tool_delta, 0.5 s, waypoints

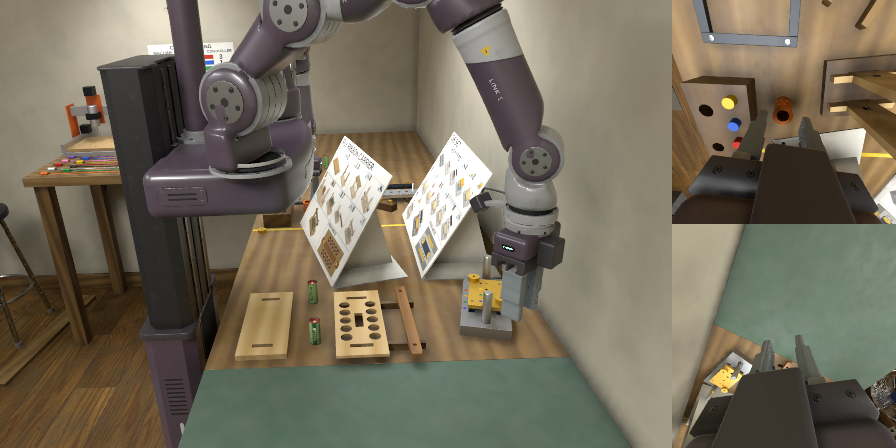R 251 409 656, 0 100 1, -74 1 -67, 32. L -110 564 1589, 0 100 -1, 99 0 -13, 46. Base. Camera 1488, -1 39 92, 100 3 0

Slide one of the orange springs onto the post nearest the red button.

R500500500500500500500 L501499524499501494500 B500500500
